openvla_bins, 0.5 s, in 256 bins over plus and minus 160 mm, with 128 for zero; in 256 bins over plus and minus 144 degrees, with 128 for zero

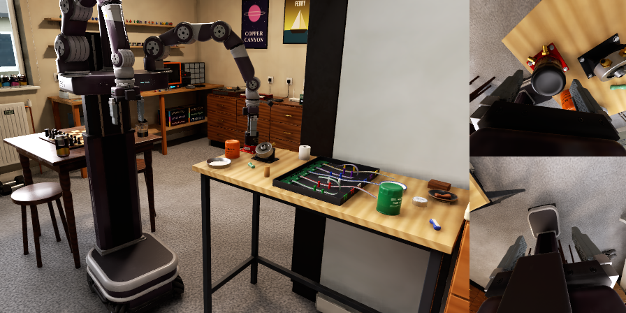R -407 -142 1313, -1 95 31, -76 19 -62, 94. L 83 -123 1659, -2 95 30, 7 30 -95, 94. Base. Camera 486, 1 -95 -31

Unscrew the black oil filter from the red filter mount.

128 128 128 128 128 128 255 128 147 134 128 128 128 255 128 128 128
